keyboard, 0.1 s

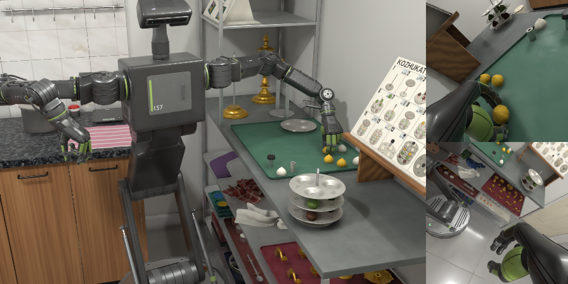R -428 577 1314, -23 97 -3, 96 23 16, 18, tips 15 31 124, 23 63 126, 6 63 125, -10 40 66, -21 39 60. L 470 776 1843, 0 100 -3, -12 3 99, 39, tips 15 -20 124, 24 -75 126, 6 -74 125, -10 -40 66, -21 -39 59. Base. Camera 800, 0 37 93, 100 1 0

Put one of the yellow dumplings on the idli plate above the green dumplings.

R> x1 L> f1 x8 thumb 0 -1 0 index 0 3 0 middle 0 2 0
